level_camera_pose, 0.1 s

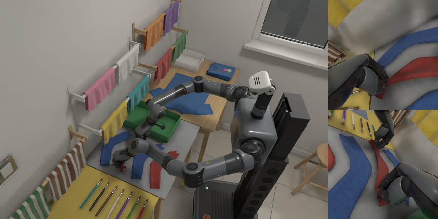R -50 1308 1097, 0 100 0, -90 1 -44, 0, tips 17 44 121, 24 56 125, 6 56 125, -13 49 121. L -160 1307 927, 0 100 0, 100 0 -10, 0, tips 18 -45 120, 25 -60 124, 6 -57 124, -13 -54 121. Base. Camera 1346, 5 68 73, 100 -7 0
R487827524500600500410501456000t500500500i500500500m500500500r500500500 L460827482500600500600500490000t500500500i500500500m500500500r500500500 B500500500

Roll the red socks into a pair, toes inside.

R489824523501600500410501456000t504526487i498479491m500491496 L462824481500600500600500490000t503478489i498519492m500508496
